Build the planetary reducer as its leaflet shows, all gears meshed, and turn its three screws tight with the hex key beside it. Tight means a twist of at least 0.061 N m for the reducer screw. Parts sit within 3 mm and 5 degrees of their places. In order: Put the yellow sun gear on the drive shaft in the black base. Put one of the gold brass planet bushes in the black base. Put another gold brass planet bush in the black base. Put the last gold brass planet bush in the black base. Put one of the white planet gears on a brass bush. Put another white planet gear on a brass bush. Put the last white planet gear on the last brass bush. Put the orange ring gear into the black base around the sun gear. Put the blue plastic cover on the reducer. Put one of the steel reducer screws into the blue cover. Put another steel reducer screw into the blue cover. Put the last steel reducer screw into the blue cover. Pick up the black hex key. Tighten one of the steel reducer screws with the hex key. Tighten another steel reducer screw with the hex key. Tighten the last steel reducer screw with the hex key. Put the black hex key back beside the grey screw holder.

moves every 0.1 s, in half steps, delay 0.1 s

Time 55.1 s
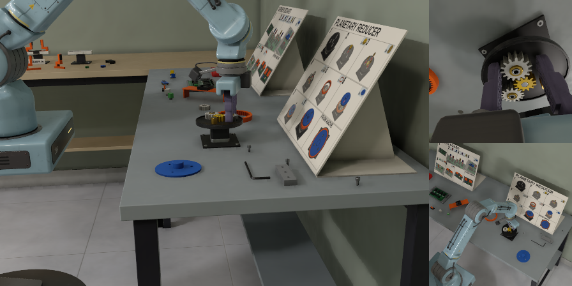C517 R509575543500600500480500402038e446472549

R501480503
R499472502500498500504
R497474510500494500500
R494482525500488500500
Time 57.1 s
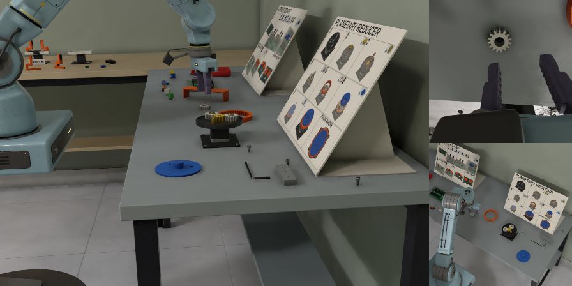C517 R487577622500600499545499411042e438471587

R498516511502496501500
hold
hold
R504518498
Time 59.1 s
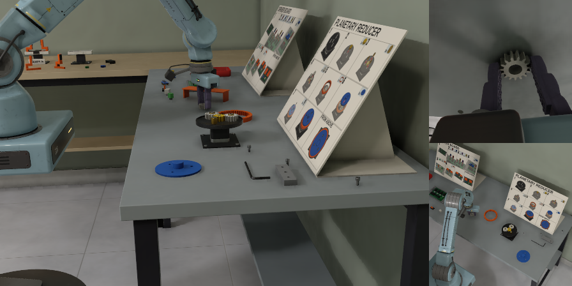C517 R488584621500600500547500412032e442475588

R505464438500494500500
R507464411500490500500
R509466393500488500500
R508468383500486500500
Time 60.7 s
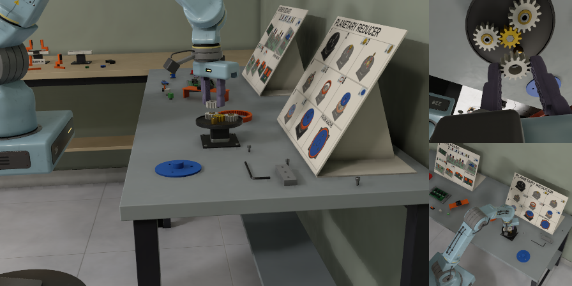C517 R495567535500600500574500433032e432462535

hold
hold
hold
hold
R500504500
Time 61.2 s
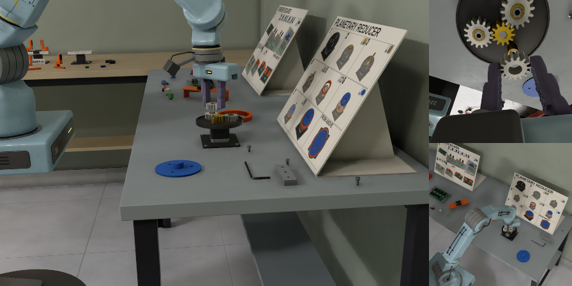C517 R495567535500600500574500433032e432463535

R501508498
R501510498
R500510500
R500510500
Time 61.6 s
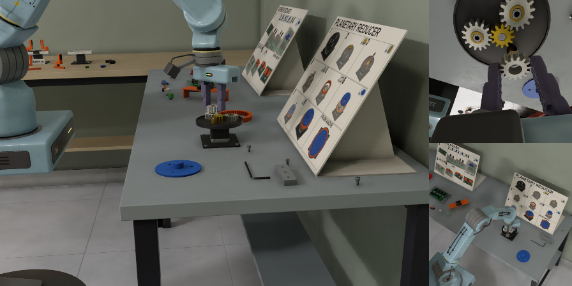C517 R495569535500600500574500433032e433463534

R500510500
R500510500
R500510500
R500508500
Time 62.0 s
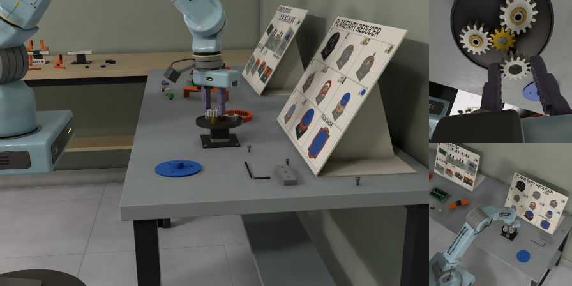C517 R495571535500600500574500433032e435464534

R500508500
R500510500
R500510500
R500510500
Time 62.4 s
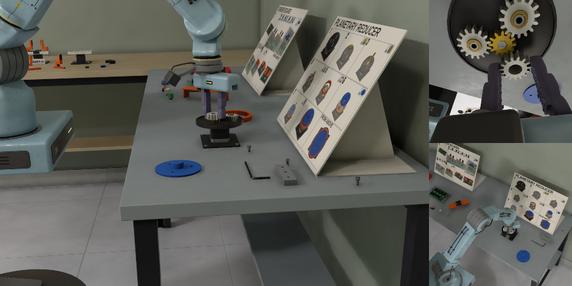C517 R495573535500600500574500433032e436465534

R500510500
R500510500
R500508500
hold
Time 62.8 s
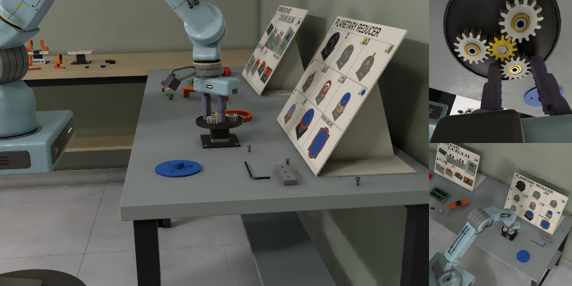C517 R495575535500600500574500433032e437466534

hold
hold
R500500500500502500514
R500500500500502500506
hold
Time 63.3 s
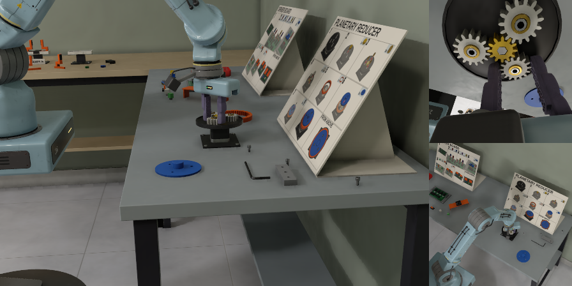C517 R495575535500600500573500432038e437466534

hold
R499498502
R498496503
R498486503
R499474502
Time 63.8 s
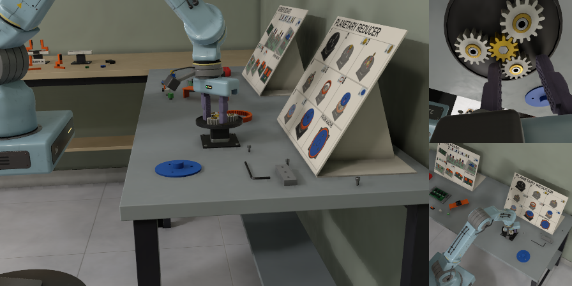C517 R495574535500600500573500432038e436465534

R501474505500502500481
R502484515500508500500
R507492535500516500500
R509496555500522500500
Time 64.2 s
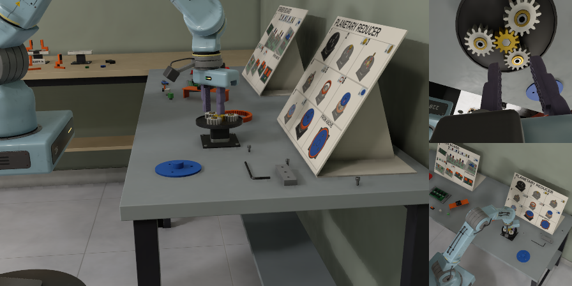C517 R496569539500600500569500427019e434463537

R513500578500524500500
R516502596500526500500
R518504605502526501500
R521506608502526501500
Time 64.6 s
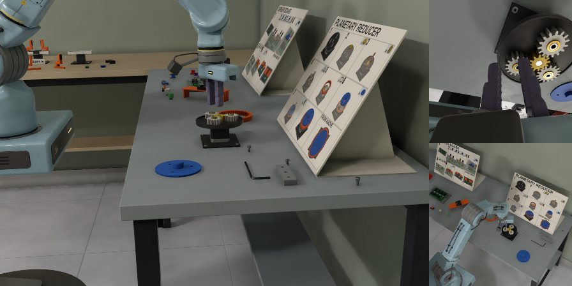C517 R499570556500600500555500417019e438464549

R521506608500524500500
R520508610500524500500
R518512609500524500500
R520516610500526500500
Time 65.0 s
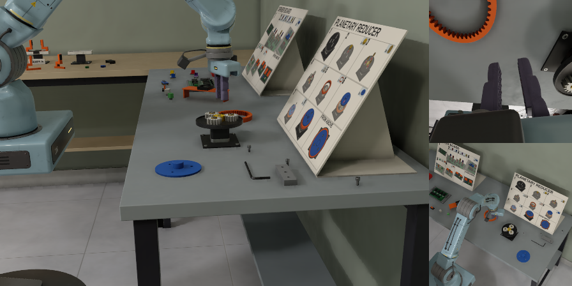C517 R503571580500600500539500408019e442469565

R517518599500524500500
R514522585500520500500
R511526563501516498500
R509526536501512498500
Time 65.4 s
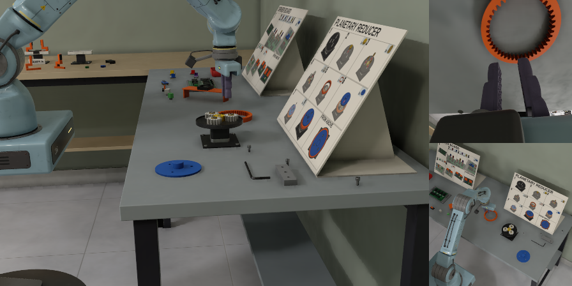C517 R506576600500600500523500403019e446475577

R504520516500508500500
R502508508
hold
hold
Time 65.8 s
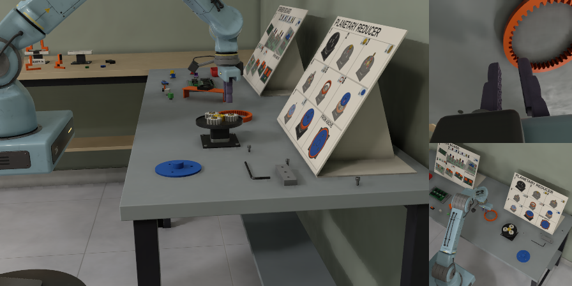C517 R507579604500600500518500402019e447477579

hold
R503518495502498501500
R507536492
R506538494
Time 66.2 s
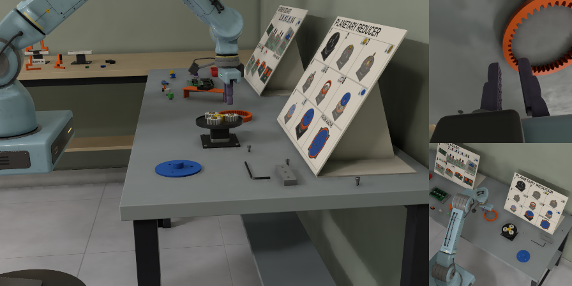C517 R508583603499600500519500402019e449480579

R502528501
R500518500
R501510498
hold
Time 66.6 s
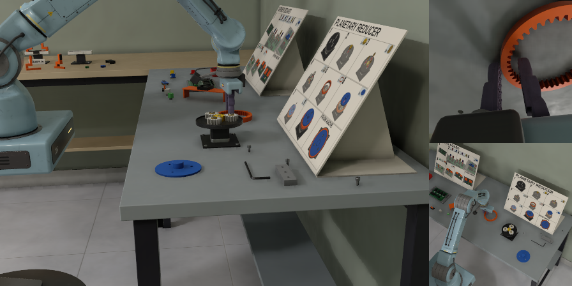C517 R508587603500600500519500402019e451482579

hold
R500500500500498500481
hold
hold
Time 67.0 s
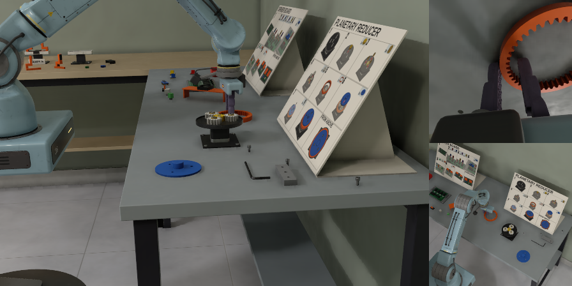C517 R508587603500600500520500402012e451482579

hold
hold
hold
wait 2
R499486497
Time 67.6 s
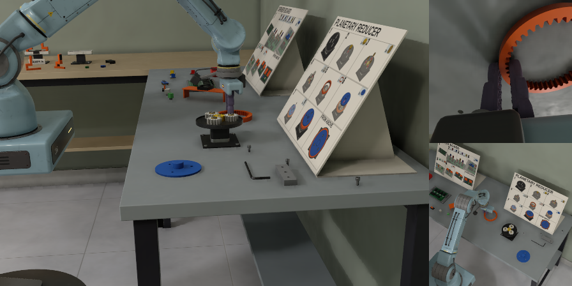C517 R508587603500600500519500402010e451482579

R499470495500502500500
R499454478500510500500
R500448458500520500500
R499446429500530500500
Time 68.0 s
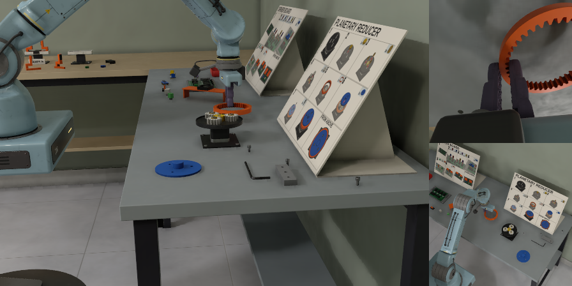C517 R508579598500600500512500401010e447477576

R499448406500536500500
R499458394500538500500
R498466391500538500500
R497474389499538502500
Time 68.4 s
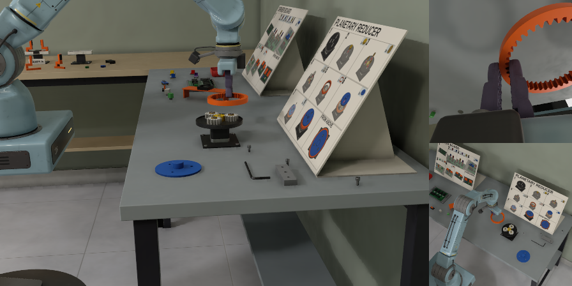C517 R508569576500600501483501401010e442469566

R497480389499538502500
R499488401500534500500
R499494417500530500500
R499502441498522499500
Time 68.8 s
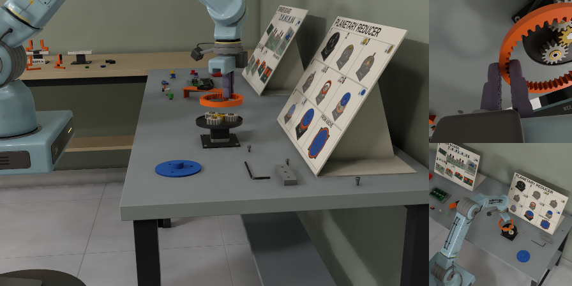C517 R507566552500600500456500410010e441467557

R499506462498514499500
R500504484
R501502494500502500500
hold
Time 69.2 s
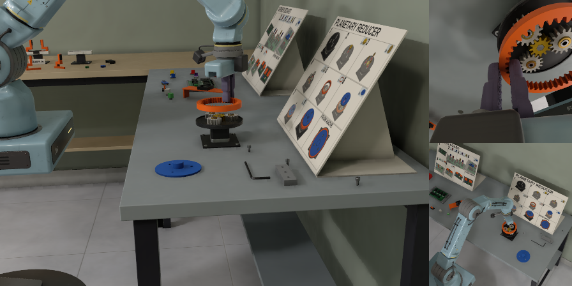C517 R507567549500600500452500412010e441467555

R500500500
hold
R500504500
R500508500
R500510500
R499510502
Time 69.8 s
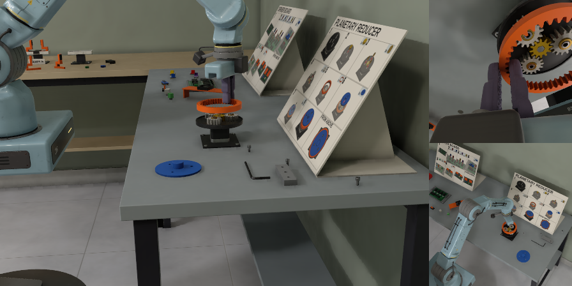C517 R507568549500600500452500412010e442468555

R499510502
R500510500
R500510500
R500510500
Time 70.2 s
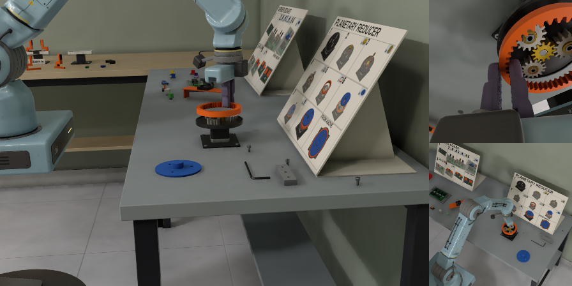C517 R507570549500600500452500412010e443469555

R499510502
R500510500
R500510500
R500512500
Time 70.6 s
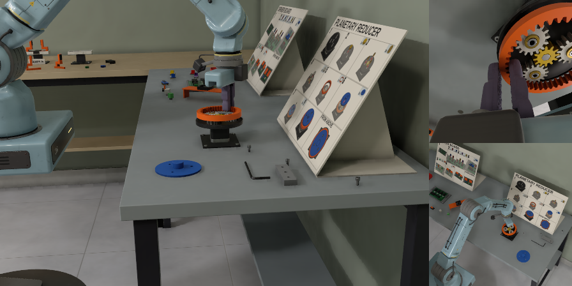C517 R507573549500600500452500412010e444470555

R500512500
R500510500
hold
hold
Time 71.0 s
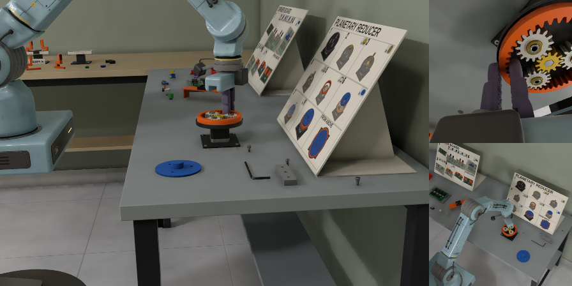C517 R507575549500600500452500412010e445471555

hold
R500502500500500500514
R500502500500500500506
hold
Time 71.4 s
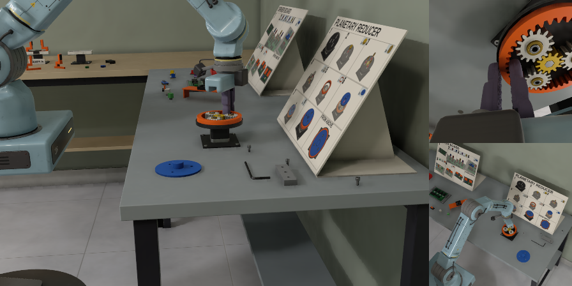C517 R507575549500600500452500412017e445471555

hold
R500498500
R501494503
R502486504
R501476503
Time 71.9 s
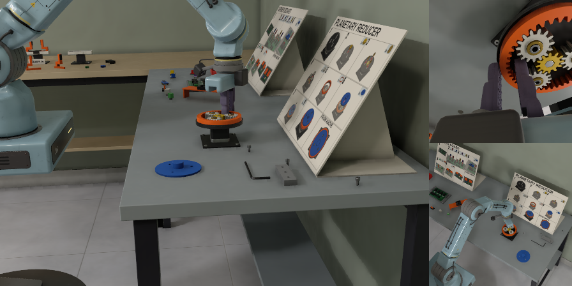C517 R507574549500600500452500412016e444470556

R498472496500500500517
R492476486500498500500
R485484467
R474490447500496500500
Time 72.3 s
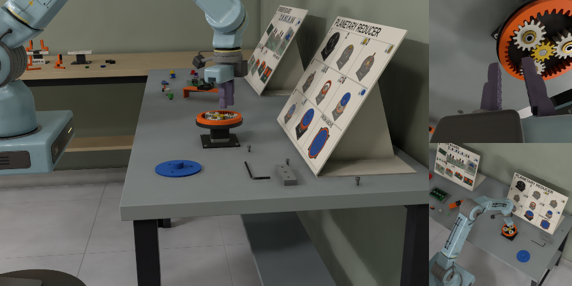C517 R506569547500600500453500412033e441467554

R465494427500494500500
R454496409500494500500
R449502399
R448506393499496502500
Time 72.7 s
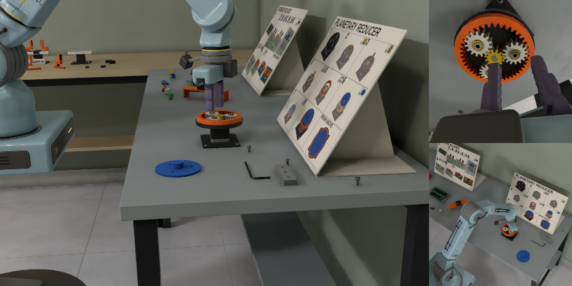C517 R498568530500600500456500410033e436463543

R447512395499494502500
R447518395500496500500
R453522404500496500500
R460528420
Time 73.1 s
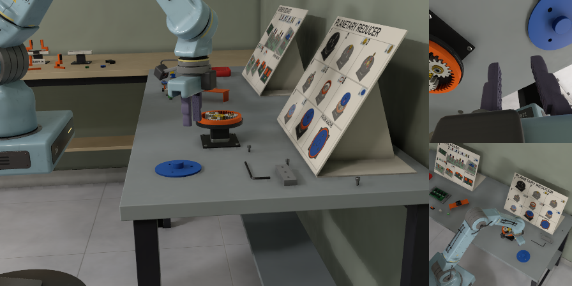C517 R486571507500600500459500409033e432464531

R471532443500496500500
R485532467
R492524486
hold
